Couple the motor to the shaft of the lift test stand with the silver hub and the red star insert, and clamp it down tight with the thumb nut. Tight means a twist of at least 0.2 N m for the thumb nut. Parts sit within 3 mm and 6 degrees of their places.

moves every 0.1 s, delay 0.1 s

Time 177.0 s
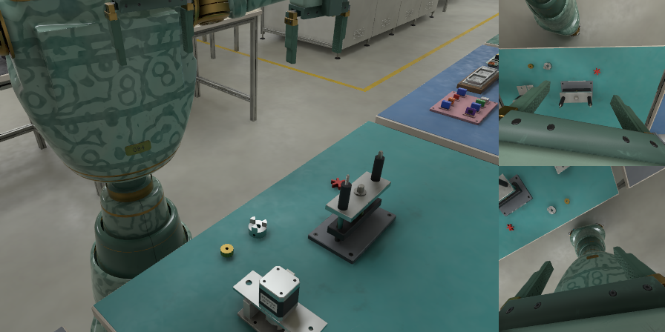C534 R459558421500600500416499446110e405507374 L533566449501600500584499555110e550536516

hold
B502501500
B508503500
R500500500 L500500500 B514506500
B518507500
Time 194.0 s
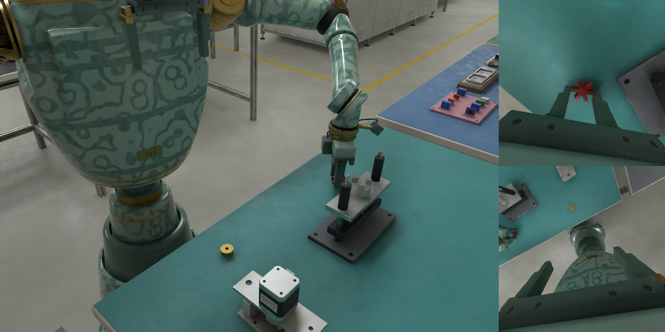C534 R466558416499600500416499446110e412508369 L554648456500600500497500400039e553563523

L500449496500502500500
L499448491500505500500
L500450481501511501500
L500455471501516501500
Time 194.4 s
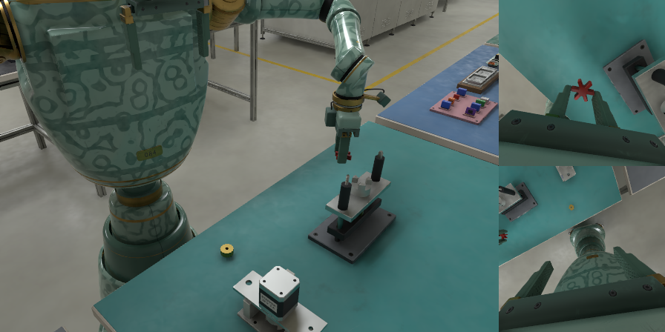C534 R466558416499600500416499446110e412508369 L554625454501600499492499400039e554556524

L501464461500521500500
L502473454500525500500
L502479448500527500500
L501485447500527500500
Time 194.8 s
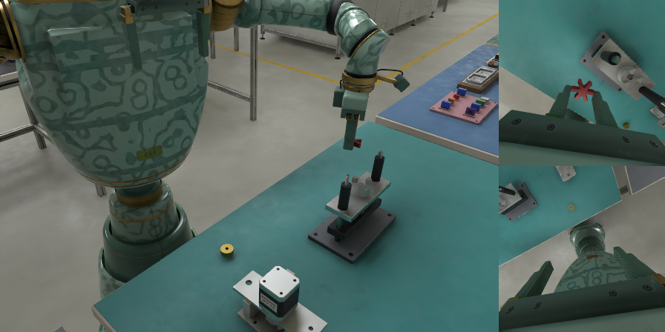C534 R466558416499600500416499446110e412508369 L555611436499600500461499408039e558565506

L501500453500525500500
L501514462500521499500
L500521478499512499500
L500520492499505499500
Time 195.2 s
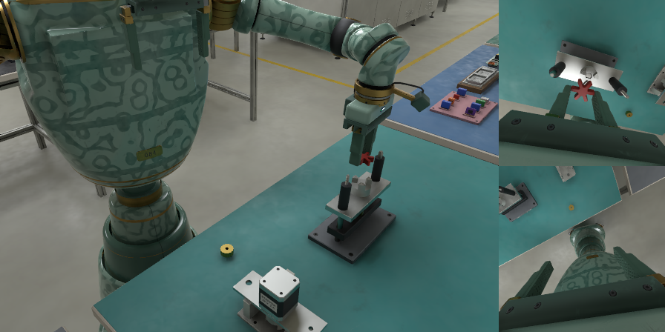C534 R466558416499600500416499446110e412508369 L555612418499600500433500426039e557572489

L500513499
L499505500499500500500
hold
hold
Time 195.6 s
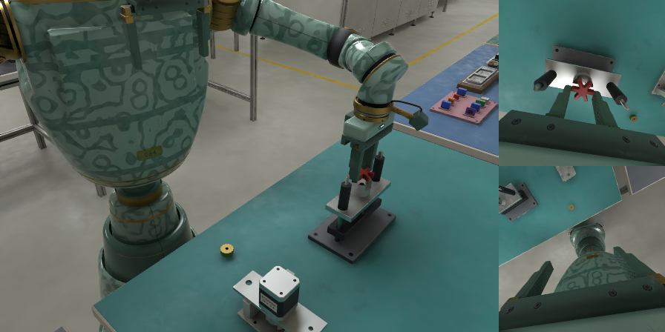C534 R466558416499600500416499446110e412508369 L555617417499600500431499427039e556574489

L500501500
L500504501500499500500
L500505500
L500505500
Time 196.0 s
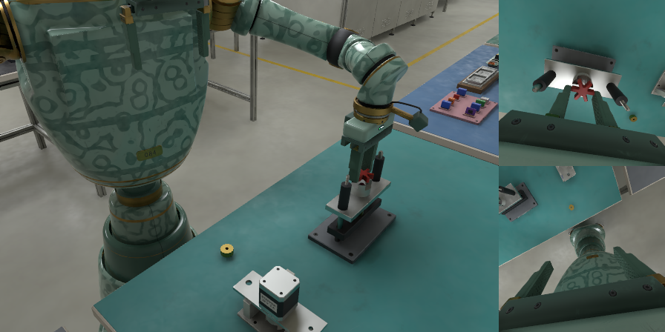C534 R466558416499600500416499446110e412508369 L555618417499600499432499427039e556574489

L499506500
L499507501
L500508501
L500507500
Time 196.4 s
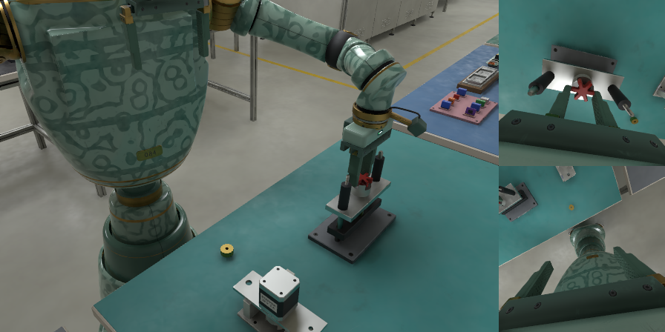C534 R466558416499600500416499446110e412508369 L555621417499600499432499427039e555576490

hold
hold
hold
L500501500500500500513
hold
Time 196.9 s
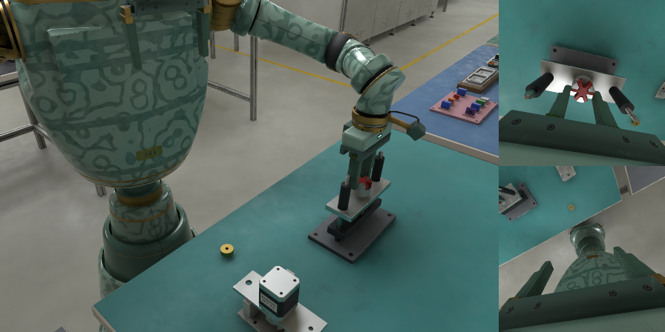C534 R466558416499600500416499446110e412508369 L555622417499600499432499427039e555576490

hold
hold
hold
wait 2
L500490501
